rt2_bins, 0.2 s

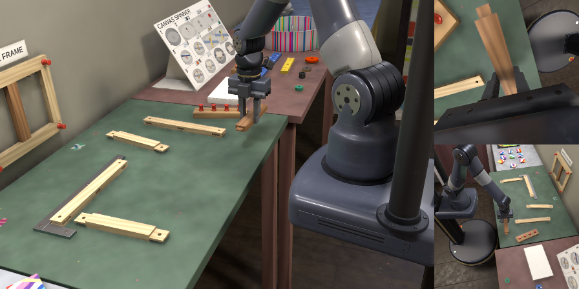R 418 -167 64, 1 0 -100, -100 -6 -1, 30. Base. Camera -142 884 615, 48 -74 -47, -85 -52 -5

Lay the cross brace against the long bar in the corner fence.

0 139 164 132 128 128 94 253 128 128 128
